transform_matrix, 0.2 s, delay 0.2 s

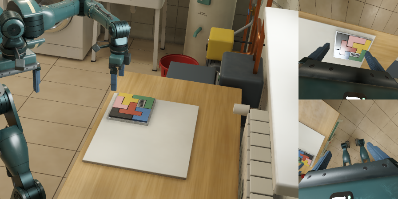R 416 12 337, 0 0 -100, 0 -100 0, 110. L 225 494 154, 1 1 -100, -68 74 0, 110. Base. Camera 1586 -460 1083, -66 54 -52, 60 80 8
right matrix: 1.000 0.000 -0.001 0.416 0.000 -1.000 0.001 0.012 -0.001 -0.001 -1.000 0.337; gripper: 0.110
left matrix: -0.735 -0.678 0.013 0.225 -0.678 0.735 0.009 0.494 -0.016 -0.002 -1.000 0.154; gripper: 0.110
base: 0.000 0.000 0.000

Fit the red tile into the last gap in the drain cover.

right matrix: 1.000 0.000 0.000 0.416 0.000 -1.000 0.001 0.012 0.000 -0.001 -1.000 0.337
left matrix: -0.735 -0.678 0.009 0.220 -0.678 0.735 0.004 0.487 -0.009 -0.003 -1.000 0.161
